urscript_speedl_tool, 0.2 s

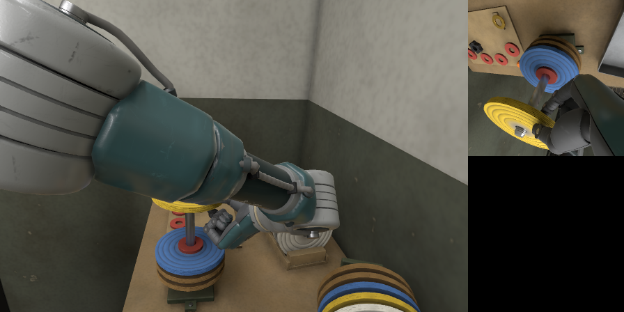R -35 285 490, -75 -7 66, -5 100 4, 0, tips 19 36 124, 19 57 125, 6 45 62, -10 43 56, -22 42 51. Base. Camera 527, 1 36 93, 100 -4 0

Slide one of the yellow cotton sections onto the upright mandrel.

speedl(in_tool([0.004, 0.107, -0.010, 0.00, 0.00, 0.00]), a=5)
rq_move(255)
set_thumb([0.000, 0.000, 0.000])
set_index([0.000, 0.000, 0.000])
set_middle([0.000, 0.000, 0.000])
set_ring([0.000, 0.000, 0.000])
set_little([0.000, 0.000, 0.000])
set_base([0.000, 0.000, 0.00])
